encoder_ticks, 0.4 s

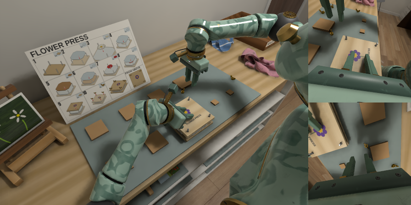R joints 116 36 -96 97 -117 108 -57, 550 -162 92, 0 1 -100, 99 -12 0, 28. L joints 65 29 -56 116 -120 75 -44, 454 -41 64, -3 -80 -59, -100 4 -1, 30. Torso joints 184. Base. Camera 173 319 595, 55 -41 -73, -63 -78 -3
3362,2457,959,3155,722,3273,1405,28,2790,2377,1412,3368,683,2899,1546,30,184,0,0,2048

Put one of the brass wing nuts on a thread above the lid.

3356,2409,929,3071,740,3234,1180,28,2790,2376,1404,3365,674,2900,1546,30,184,0,0,2048
